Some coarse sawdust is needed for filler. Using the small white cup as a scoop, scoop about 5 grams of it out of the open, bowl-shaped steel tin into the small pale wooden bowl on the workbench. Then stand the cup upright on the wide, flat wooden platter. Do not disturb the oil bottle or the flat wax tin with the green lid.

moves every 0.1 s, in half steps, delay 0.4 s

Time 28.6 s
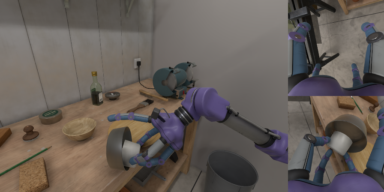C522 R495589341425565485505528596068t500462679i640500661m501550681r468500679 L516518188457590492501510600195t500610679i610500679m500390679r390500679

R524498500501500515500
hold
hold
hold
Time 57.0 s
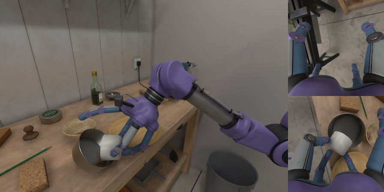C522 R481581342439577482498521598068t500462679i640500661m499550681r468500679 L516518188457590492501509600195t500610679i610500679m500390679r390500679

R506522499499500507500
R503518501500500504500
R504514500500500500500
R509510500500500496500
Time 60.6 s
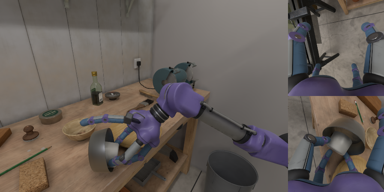C522 R477588340425564485492513599068t500462679i640500661m500550681r468500679 L516518188457590492501510600195t500610679i610500679m500390679r390500679

R507486501496500537500
R510484502496500537500
R521482501496500537500
R532484502498500532500
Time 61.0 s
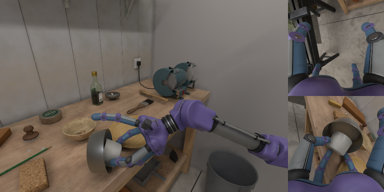C522 R479587340411542484488512599068t500462679i640500661m499550681r468500679 L516518188457590492501510600195t500610679i610500679m500390679r390500679

R530498503499500507500
R521512503499500480500
R514514502502498466500
R514514502503498463500
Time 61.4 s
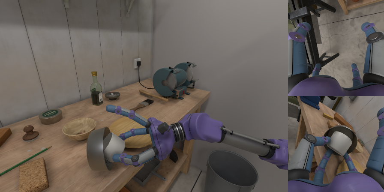C522 R482583341403518483485511598068t500462679i640500661m499550681r468500679 L516518188457590492501510600195t500610679i610500679m500390679r390500679

R512512503503500463500
R508508503500500462500
R505506502500498462500
R505504502502498466500
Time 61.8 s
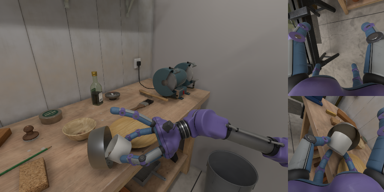C522 R487586341408536483487513598068t500463679i640500661m499550681r468500679 L516518188457590492501510600195t500610679i610500679m500390679r390500679

R504502500500500478500
R500500500500500491500
hold
hold
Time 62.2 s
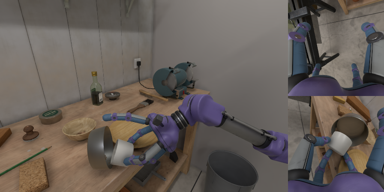C522 R489589342421559482490516598068t500463679i640500661m499550681r468500679 L516518188457590492501510600195t500610679i610500679m500390679r390500679

hold
hold
hold
hold
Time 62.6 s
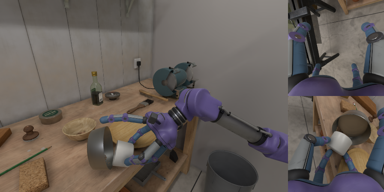C522 R489589342423562482491516598068t500462679i640500661m499550681r468500679 L516518188457590492501510600195t500610679i610500679m500390679r390500679

hold
hold
hold
hold
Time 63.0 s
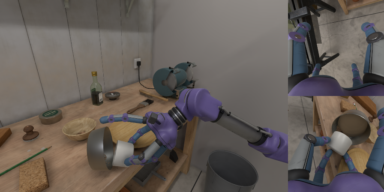C522 R489589342423562482491516598068t500462679i640500661m499550681r468500679 L516518188457590492501510600195t500610679i610500679m500390679r390500679

hold
R486496502505500491500
R471490505507498481500
R464484504508498479500
R466482503507498477500
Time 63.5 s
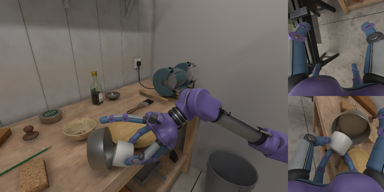C522 R489589342423562482491516598068t500462679i640500661m499550681r468500679 L516518188457590492501510600195t500610679i610500679m500390679r390500679

R462482498504498471500
R454482497504500467500
R449482495505500464500
R448482494503500465500
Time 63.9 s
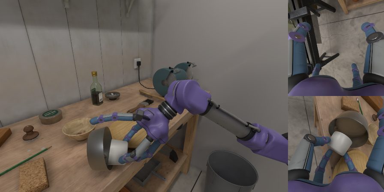C522 R483587343434573485491513599068t500463679i640500661m499550681r468500679 L516518188457590492501510600195t500610679i610500679m500390679r390500679

R461488497503500479500
R481496498501500497500
R509500500498500514500
R526498503498500523500
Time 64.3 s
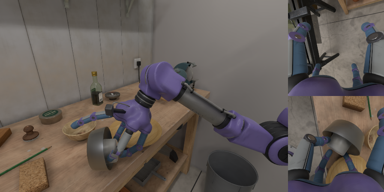C522 R474584342452586486494512599068t500462679i640500661m499550681r468500679 L516518188457590491501510600195t500610679i610500679m500390679r390500679

R519492502498500519500
R500484500499500512500
R487482500
R486484498
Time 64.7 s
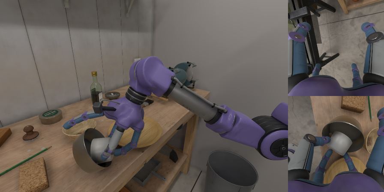C522 R473583342450585486493512599068t500462679i640500661m499550681r468500679 L516518188457590492501510600195t500610679i610500679m500390679r390500679

R486484498
R484488499
R486494498501500502500
R488494499500500504500
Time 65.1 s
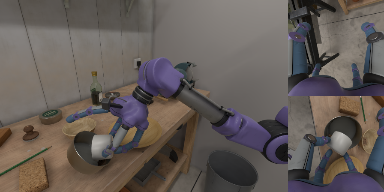C522 R471579342445582486493512599068t500463679i640500661m499550681r468500679 L516518188457590492501510600195t500610679i610500679m500390679r390500679

R493494499499500507500
R492490506502500508500
R483482535509492505500
R471470565519482502500
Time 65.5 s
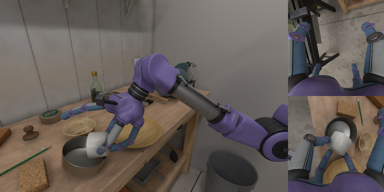C522 R469577341444582486493512599068t500462679i640500661m499550681r468500679 L516518188457590492501510600195t500610679i610500679m500390679r390500679

R463470584525478501500
R462478587525478501500
R464486588522480500500
R465492590522480500500
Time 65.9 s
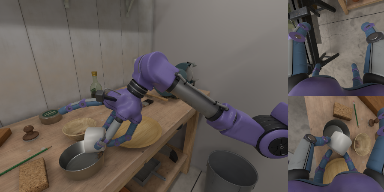C522 R465573349442581488486505599068t500462679i640500661m499550681r468500679 L516518188457590492501510600195t500610679i610500679m500390679r390500679

R466494587525480501500
R465494581525478501500
R467496560527478501500
R470496534528478498500
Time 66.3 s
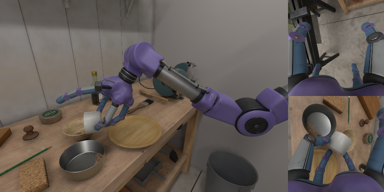C522 R457570368444583493470488595068t500462679i640500661m499550681r468500679 L516518188457590492501510600195t500610679i610500679m500390679r390500679

R474498510529480495500
R477498498529482491500
R480498492527484487500
R482496491528484484500
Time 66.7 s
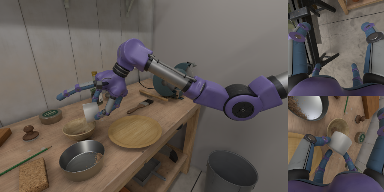C522 R450569381445584499454471584068t500462679i640500661m499550681r468500679 L516518188457590492501510600195t500610679i610500679m500390679r390500679

R482498491527484483500
R481498489527484483500
R483498488527486483500
R485498487527486483500
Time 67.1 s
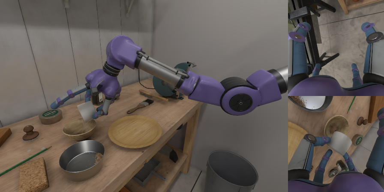C522 R446569381453588510441460570068t500462679i640500661m499550681r468500679 L516518188457590491501510600195t500610679i610500679m500390679r390500679

R483496488526486481500
R485496487525486482500
R491496491517492490500
hold
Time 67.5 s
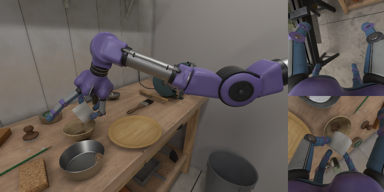C522 R442569379463590523428457554068t500462679i640500661m499550681r468500679 L516518188457590491501510600195t500610679i610500679m500390679r390500679

R501500502500500500500
hold
hold
hold
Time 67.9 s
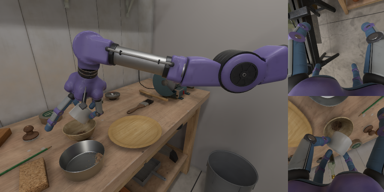C522 R440569378469590532421457543068t500462679i640500661m499550681r468500679 L516518188457590492501510600195t500610679i610500679m500390679r390500679

hold
R520500506489500501500
R544500512479498501500
R558502519472496502500
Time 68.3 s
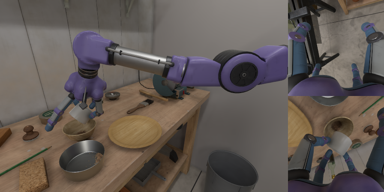C522 R440569378469590531421458544068t500462679i640500661m499550681r468500679 L516518188457590492501510600195t500610679i610500679m500390679r390500679

R562502519468494502500
R569502520465494501500
R573504523462494500500
R575506522462492500500
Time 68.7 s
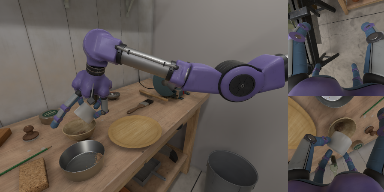C522 R448569380468593519421462548068t500462679i640500661m499550681r468500679 L516518188457590492501509600195t500610679i610500679m500390679r390500679

R575506522462492500500
R575510522462494500500
R572520521462494500500
R572530521462492500500
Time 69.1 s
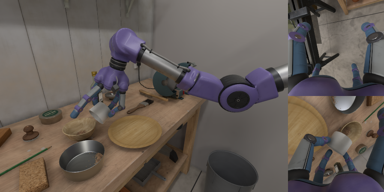C522 R463569383465594494419473552068t500462679i640500661m499550681r468500679 L516518188457590492501509600195t500610679i610500679m500390679r390500679

R574536520462492500500
R574542520462494500500
R572548521462494500500
R562546519467494500500
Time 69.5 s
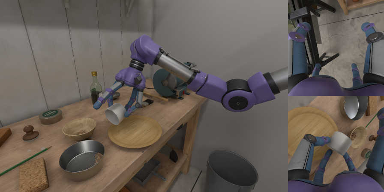C522 R478573386465588468417486553068t500462679i640500661m499550681r468500679 L516518188457590492501509600195t500610679i610500679m500390679r390500679

R534536510480496501500
R510524502
R500514500
R501510502
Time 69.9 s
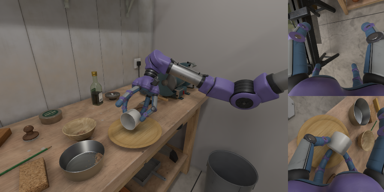C522 R493582389466577446414499552068t500462679i640500661m499550681r468500679 L516518188457590492501509600195t500610679i610500679m500390679r390500679

hold
hold
Rt500490500m498495497r492500500
Rt500487498i489500507m497507498r493500499
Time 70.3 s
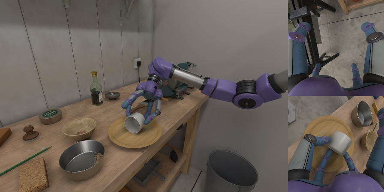C522 R494585389466575443414500551068t500462679i640500661m501550681r468500679 L516518188457590492501510600195t500610679i610500679m500390679r390500679

Rt500489497i485500510m495507498r492500499
Rt500486498i484500510m497507498r491500500
Rt500494501i484500508m501501499r492500500
Rt500499502i484500508m502498500r494500501
Rt500504502i483500507m502498501r494500501
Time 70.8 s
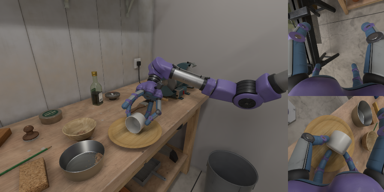C522 R494586390467575443414500551074t500454679i638500662m500548679r463500679 L516518188457590492501510600195t500610679i610500679m500390679r390500679

Ri483500506r492500501
Ri483500505r490500501
Ri483500504r489500502
Ri483500503r489500502
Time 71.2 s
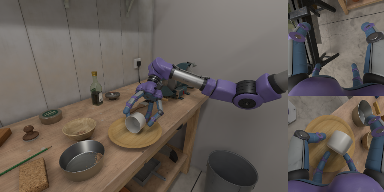C522 R494586389467575443414500551089t500446678i615500675m499554678r455500678 L516518188457590492501510600195t500610679i610500679m500390679r390500679

Ri482500503r489500503
R500504500502500499500i482500502r490500503
R496498497515500495500i482500501r492500503
R492494493530500493500i482500500r493500503
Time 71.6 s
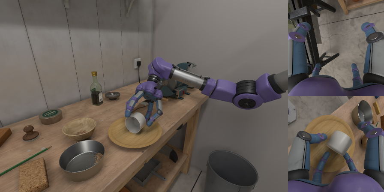C522 R494586389467575443414500551086t500448679i593500682m500553679r453500678 L516518188457590492501510600195t500610679i610500679m500390679r390500679

R490490487536500492500i483500499r495500502
R490488487537500489500i483500498r502500499
R490488489539500488500i483500497r506500498
R492488488539502488500i486500497r506500498
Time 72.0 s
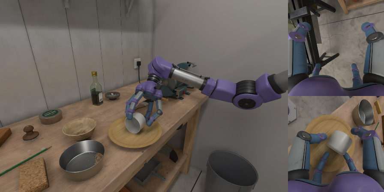C522 R494585389468578447414499551086t500448679i574500684m500553679r451500680 L516518188457590492501510600195t500610679i610500679m500390679r390500679

R497490488536504487500i490500497
R497492488536506487500
R495494489538506486500
R497496488537506485500
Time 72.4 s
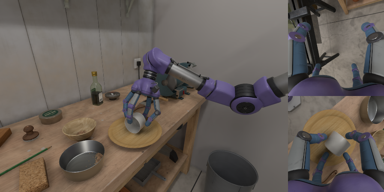C522 R492583388475593474414491550086t500448679i550500682m500553679r450500680 L516518188457590491501510600195t500610679i610500679m500390679r390500679

R498496490536506483500
R496496491535506481500
R495496489534504479500
R493496490532504478500
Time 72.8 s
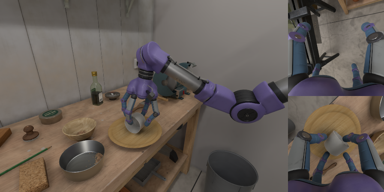C522 R492582386484599500415486550086t500448679i543500679m500553679r452500679 L516518188457590491501510600195t500610679i610500679m500390679r390500679

R493498490531504476500
R493500490530504475500
R490500489529504473500
R490502489528502471500
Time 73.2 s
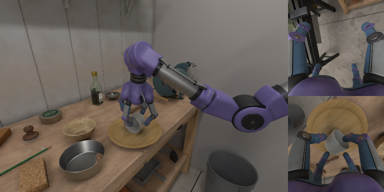C522 R491581385498597525414485550086t500448679i543500679m500553679r452500679 L516518188457590491501510600195t500610679i610500679m500390679r390500679

R489504490526500470500
R488506488521500470500
R492502493514500482500
hold
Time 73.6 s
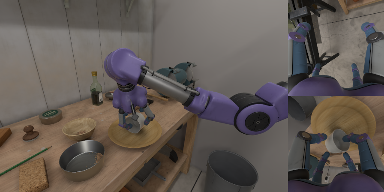C522 R490580384517588545414492550086t500448679i543500679m500553679r452500679 L516518188457590491501510600195t500610679i610500679m500390679r390500679

hold
hold
Rt500513500i492500501m500491501
Ri493500501
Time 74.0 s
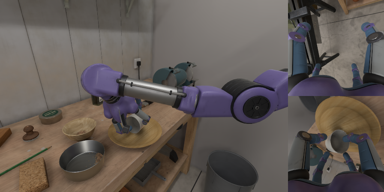C522 R489581383532577555413500550086t500448679i543500679m500553679r452500679 L516518188457590492501510600195t500610679i610500679m500390679r390500679

Ri493500501m500491500
Ri493500501m500490499
Ri492500500m500489499
Rt500503499i490500499m501489499
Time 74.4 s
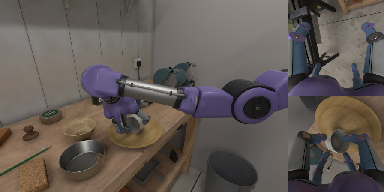C522 R489581383531577555413500549074t500455679i539500680m500549680r452500679 L516518188457590492501510600195t500610679i610500679m500390679r390500679

R500502500t500505498i489500497m501487497
Rt500507497i488500497m502485495
Rt500509496i488500496m503485494
Rt500511495i488500495m503485494
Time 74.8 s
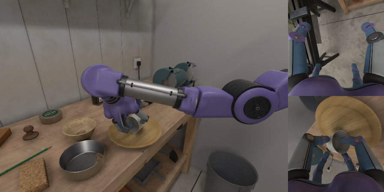C522 R489581383531577555413499549064t500458680i530500681m499542680r452500679 L516518188457590492501510600195t500610679i610500679m500390679r390500679

hold
hold
Rt500503500i489500495m499495497
Rt500504501m498493497
